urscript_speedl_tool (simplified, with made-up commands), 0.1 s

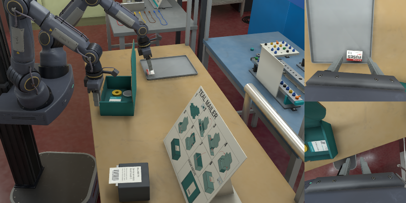R -236 815 1199, 0 100 0, -5 0 -100, 30. L -17 911 1704, 21 98 3, 14 0 -99, 76. Base. Camera 977, 0 56 83, 100 0 0

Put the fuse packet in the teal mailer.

right: speedl(in_tool([0.000, 0.000, 0.000, 0.00, 0.00, 0.00]), a=5)
right: rq_move(186)
left: speedl(in_tool([-0.009, -0.006, 0.063, 0.02, 0.00, -0.09]), a=5)
left: rq_move(79)
set_base([0.000, 0.000, 0.00])
